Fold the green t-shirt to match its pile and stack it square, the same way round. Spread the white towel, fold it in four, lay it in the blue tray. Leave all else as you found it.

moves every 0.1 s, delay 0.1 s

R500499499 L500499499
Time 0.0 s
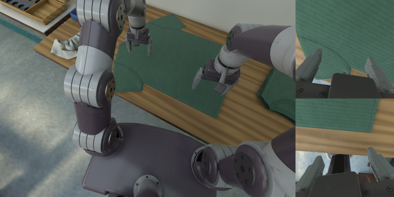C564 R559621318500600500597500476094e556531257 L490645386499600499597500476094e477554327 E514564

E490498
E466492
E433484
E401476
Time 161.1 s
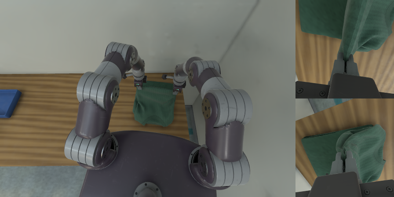C562 R547710370500600500488500401009e549599325 L488710378500600500488500401008e478595340 E508562

R499499483 L498499483 B516500500
R498499483 L498499483500501500500 B516500501
R498499482 L498499483 B516500501
R498499483 L498499483 B516500500
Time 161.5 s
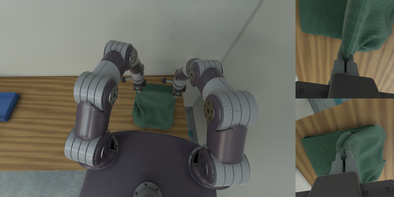C562 R547710364500600500488500401009e549597322 L487710372501600500487500401008e478592337 E508562

R499499484500501500500 L498499484 B515500500
R499499485 L498499485 B514500500
R498498485 L498499485 B514500500
R498498485 L498498486 B513500500
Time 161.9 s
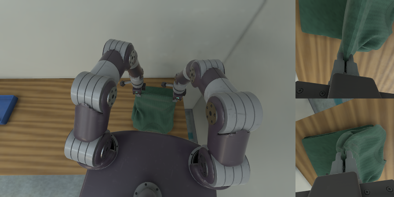C562 R546710357500600500487500401009e548594319 L487710365501600500487500401008e479590335 E508562

R499499488 L498499488 B511500501
R499499489 L499499490 B510500501
R499499490 L499499490 B509500500
R500499492 L499499492 B507500500
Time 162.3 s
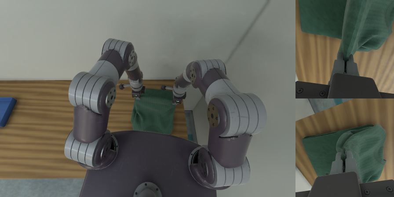C562 R545710352501600500487500401009e548592318 L486710360501600500487500401008e479588334 E508562

R500499494 L499499494 B505500500
L500499495 B503500500
R500499497 L500499497
hold
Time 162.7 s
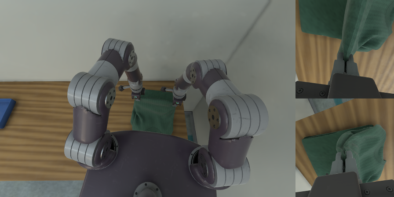C562 R545710350501600500487500401009e547591317 L486710358501600500487500401008e479587333 E508562

hold
R500499499
hold
hold
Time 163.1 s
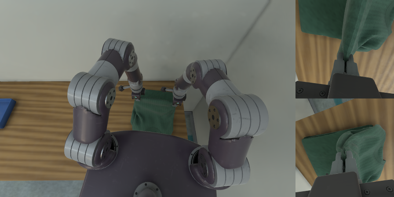C562 R545710350501600500487500401009e548591317 L486710358501600500487500401008e479587334 E508562

hold
hold
hold
hold
Re500501499 Le500501499
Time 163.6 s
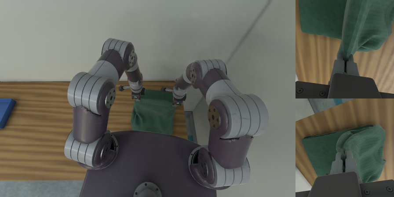C562 R545710350501600500487500401009e547591317 L486710358501600500487500401008e479588334 E508562

R500498499e500501498 L500498499e499501498
R500498499e501502497 L500498499e499501497
Re501503497 Le498502497
Re501503497 Le498503497
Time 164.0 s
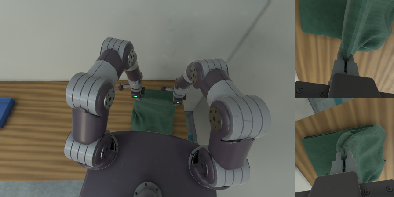C562 R545707350500600500487500401009e548589316 L486707358501600500487500401008e479585333 E508562

Re501502498 Le499502498
Re501502499 Le499501499
Re501501500 Le499501499
hold
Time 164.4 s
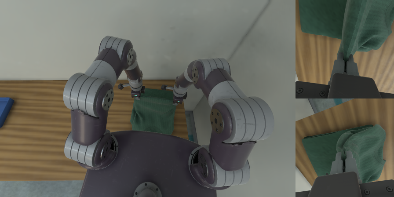C562 R545705350500600500487500401009e548587315 L486705358501600500487500401008e478584332 E508562

Re501501500 Le500501500
hold
R500499499e501501500 Le500501500
Re501501500 Le500501500
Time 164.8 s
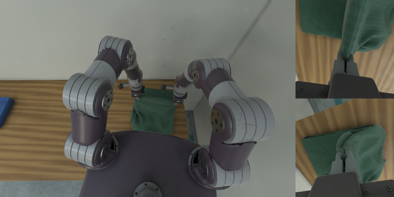C562 R545704350500600500487500401009e548587315 L486704358501600500487500401008e478583331 E508562

hold
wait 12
R500501502 L500501502
R501504505501500500500 L501504505501500500500
R502508510 L502508510
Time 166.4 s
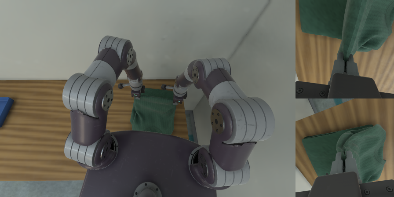C562 R545704351500600500487500401009e548587315 L486705359501600500487500401008e478583331 E508562

R502511515502500500500 L502511514502500500500
R503514517 L502513517
R503514518502500500500 L503514518502500500500
R503514518 L503514518
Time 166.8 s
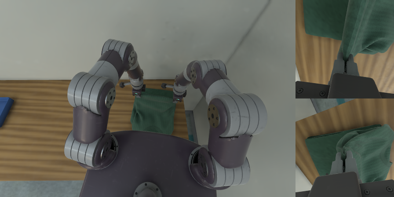C562 R546710358500600501487502401009e549596320 L487710366500600502487502401008e479592335 E508562

R502514517502501500500 L503514516502501500500
R502513516502501500500 L502513516
R503513516503500500500 L502513515502500500500
R503513516503500500500 L502512515503500499500
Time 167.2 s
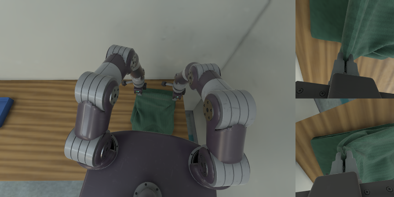C562 R547716365500600503487503401009e549602322 L488716372500600503487503401008e479598337 E508562

R502514516 L502513516
R502513515502500499500 L502513516502500500500
R502513515503500499500 L502514515503500500500
R502513514503500500500 L502513515
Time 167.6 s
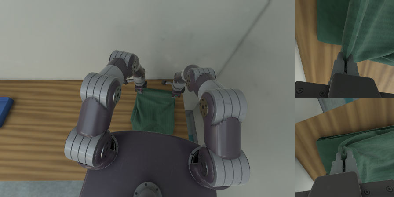C562 R548722372501600505487506401009e550611325 L489722380501600506487506401008e479606340 E508562

R502513514503500500500 L502512514502500500500
R501512513 L502511512502500500500
R501511512502500500500 L502512512503500499500
R502511513503500500500 L502512513503500499500
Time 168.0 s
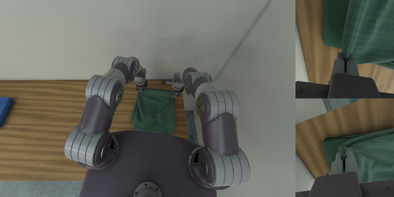C562 R549729379501600508487509401009e550622327 L490729387501600509487509401008e479617341 E508562

R502511512503501500500 L502511512
R502511511503501500500 L501510511502500500500
R502511511 L501510511503500500500
R501510510502500499500 L502510509503500500500
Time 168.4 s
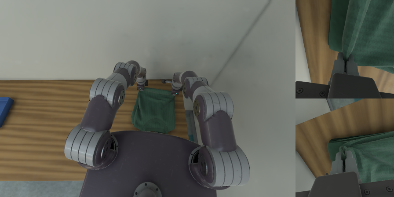C562 R550735385501599512487512402009e551631328 L490735393501599511487511401008e479626341 E508562

R501509508503500499500 L502510508
R501509507 L501509507503501499500
R501509507502500500500 L501509506
R501510506503500500500 L501509506502500500500
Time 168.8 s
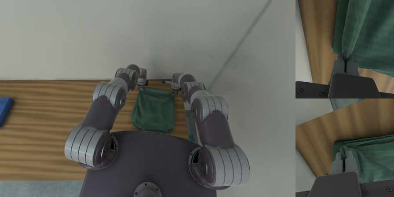C562 R550739389502599513487514402009e550637327 L491739396502599514487514402008e478632341 E508562

R501509505 L500509505502500500500
R501506503502500500500 L500506504
R501504501502500500500 L500504502502500500500
L500501500502500500500
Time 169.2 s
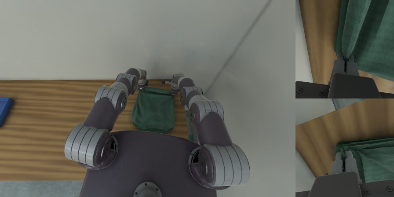C562 R551743391502599516487516402009e551644326 L491743399502599516487516402008e478639340 E508562

R500501499 L500500499
L500500499
hold
hold
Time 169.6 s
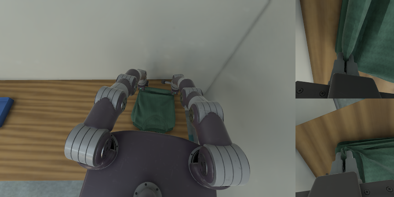C562 R551743392502599517487517402009e551645326 L491743400502599517487517402008e478640340 E508562

R500501498 L500501498
R500503496 L500502497
R500504495 L499503496
R500504495500500499510 L499503496500500500510
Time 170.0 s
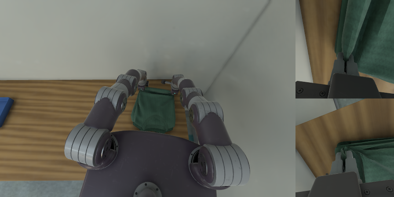C562 R551744392502599517487517402009e551645326 L491744399502598517487517402008e478640339 E508562

R500503495500500499503 L499502496500500500504
R500502496500500500507 L500501497500500500505
L500499498
hold
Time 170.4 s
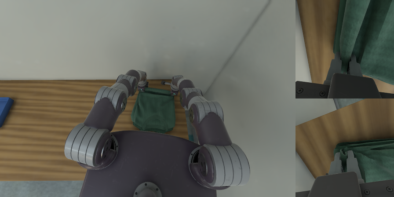C562 R551744391502598518487518402023e551645326 L491745398502598517487517402023e478640339 E508562

hold
R500501495500500500512 L500499499500500500513
hold
R500501495499500500503 L499499498
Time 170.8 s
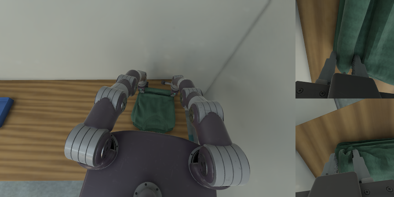C562 R551744391502598518487518403034e551645326 L491745398502598517487517402036e478640339 E508562

R500499496 L499496499
R500495496 L500492500
R500489498 L500487500
R500484500500500500503 L500482501500500500504
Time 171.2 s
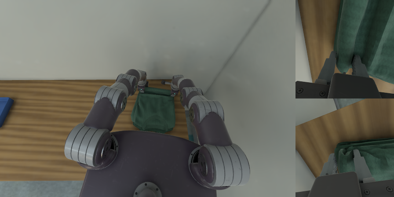C562 R551743391502598517487518402037e551644326 L491744398502599517487517402036e478639339 E508562

R500481500 L500481501
R500480499 L500480500
R500479497499500500500 L500479497
R500478494498500500500 L500479494499500500500
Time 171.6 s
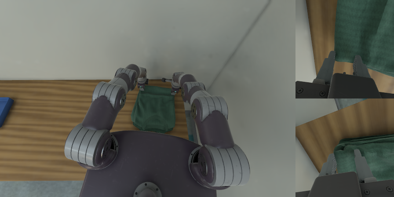C562 R551736391502598518487518402040e551635328 L491736399502598517487517402040e478630341 E508562

R499477490498500500500 L499478490498500500500
R498476486498500500500 L498476487498500501500
R498476484498500500500 L498476484498500501500
R498476483497500500500 L498476483497500500500
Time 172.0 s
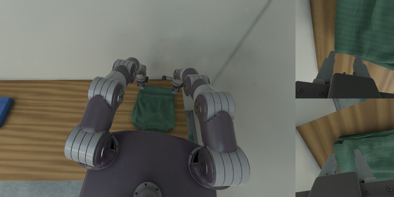C562 R550727388502599515487516402040e550622328 L491727395502599516487516402040e479617342 E508562

R498477484 L498478484
R498481485498500501500 L497481485498500501500
R498487488497500501500 L498487489497500501500
R499491492 L499491493
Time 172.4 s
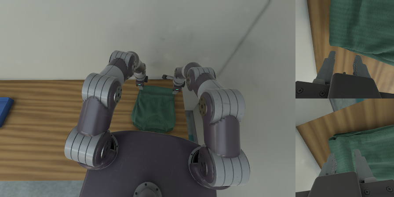C562 R550718382501599513487513402040e550610326 L490718389502599513487513402040e479605340 E508562

R499495496 L499496495
L500497498
hold
hold
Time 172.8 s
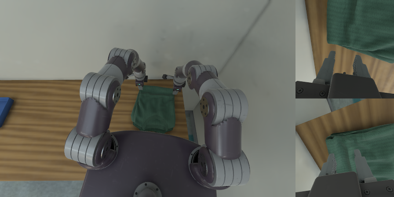C562 R549715380501599511487511401040e550607326 L490715387501599511487511401040e479603340 E508562

L497500495499500500500
L493501491
L488503486499500500500
L485504481498500500503
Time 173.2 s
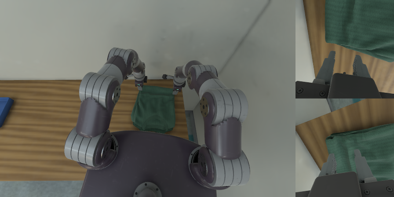C562 R549716380501599511487511401040e550607326 L488716385501600510487510401040e477602340 E508562

L481505476
L479505475499500501500
L478506473
L479507473498500500500
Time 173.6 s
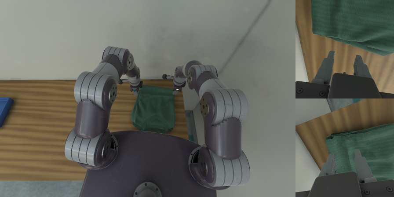C562 R549715380501599511487511401040e550607326 L481718376501600508487508401043e474600339 E508562

L481508475498500500500
L483509477
L487509479499500501503
L489511481
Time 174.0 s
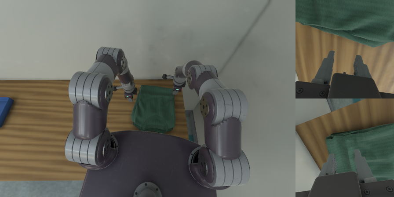C562 R549715380501599511487511401040e550607326 L472723365501600506487506401043e469600338 E508562

L489514481498500501500
L489515481
L490516481499500500500
L490518481499500500500
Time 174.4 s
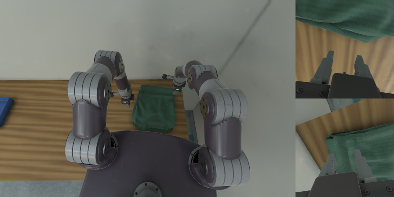C562 R549715380501599511487511401040e550607326 L468728358500600504487504401046e466603338 E508562

L491517483499500500500
L492516484499500500503
L494514486
L495512488499500500500
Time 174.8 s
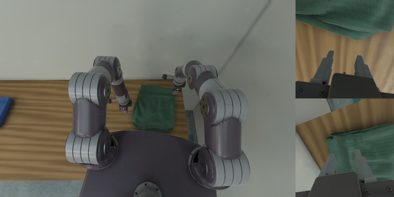C562 R549715380501599511487511401040e550607326 L464737350500600502487502401049e463611337 E508562

L496508492
L497505494499500500500
L499502496
L500500498
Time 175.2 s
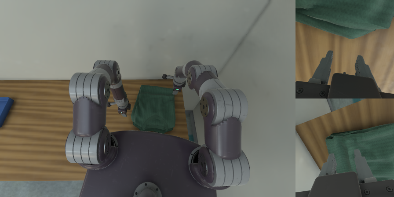C562 R549715380501599511487511401040e550607326 L462740347500600500487500401049e462614337 E508562

hold
hold
L501503499
L501507499e501508505
L502512499
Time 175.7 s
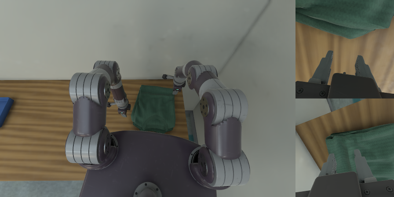C562 R549715380501599511487511401040e550607326 L462741347500600500487500401049e462615337 E508562

L503516499
Re500500501 L504517500e503520490
L504517499
L504513498
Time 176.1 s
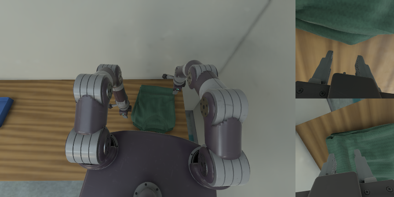C562 R549715380501599511487511401040e550607326 L463747347500600500487500401049e463621336 E508562

L505508498e504511492
L506504498
L507500499
L509499498
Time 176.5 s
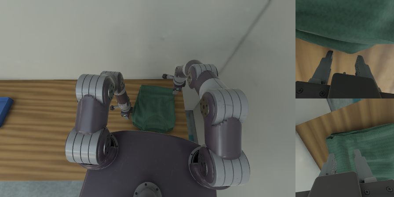C562 R549715380501599511487511401040e550607326 L466752347500600500487500401049e466626333 E508562

L510499498
L512499497
L512499497
L512499498
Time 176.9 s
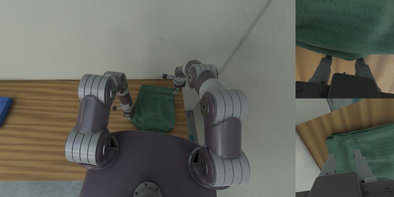C562 R549715380501599511487511401040e550607326 L470752346500600500487500401049e469626333 E508562

L511499498
L510499498
L509499498
L507499498
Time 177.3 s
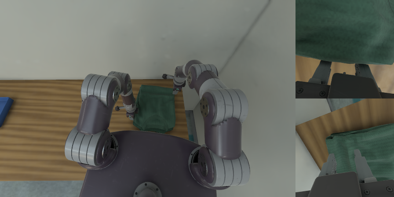C562 R549715380501599511487511401040e550607326 L475752345500600500487500401049e473626332 E508562

L505499499
hold
L500499499
L497499499
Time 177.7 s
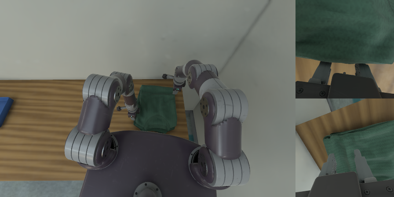C562 R549715380501599511487511401040e550607326 L476752345500600500487500401049e474626332 E508562

L494498500
L489498501
L484497501
L482496501
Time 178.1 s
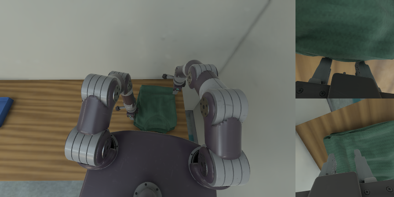C562 R549715380501599511487511401040e550607326 L474751346500600500487500401049e472626333 E508562

L482495501e485497499
L485495501
L488494501
L492491500
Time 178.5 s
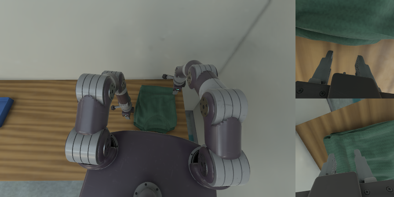C562 R549715380501599511487511401040e550607326 L466750347500600500487500401049e465624333 E508562

L495487499
L496483500
L496480500
L497479499
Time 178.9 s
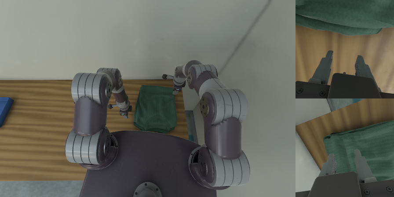C562 R549715380501599511487511401040e550607326 L463745347500600500487500401049e463619333 E508562

L498480499
L499485499
L499489499
hold
